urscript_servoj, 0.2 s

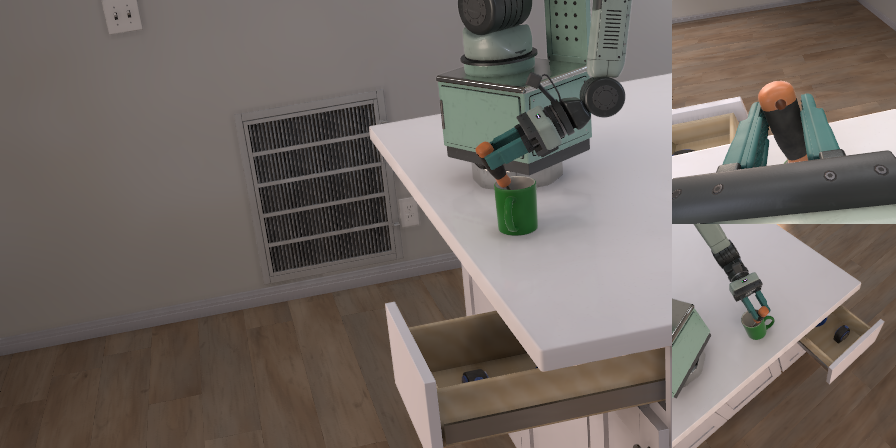R joints -87 55 -16 123 121 -57 163, 274 202 345, 72 -57 -39, -58 -81 10, 34. Camera 1472 1417 907, -53 -77 -36, -79 60 -13
servoj([-1.5143, 0.9557, -0.2820, 2.1401, 2.1112, -1.0008, 2.8411])
rq_move(163)

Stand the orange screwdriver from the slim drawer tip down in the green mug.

servoj([-1.5263, 0.9645, -0.2943, 2.1374, 2.1207, -0.9897, 2.8365])
rq_move(255)
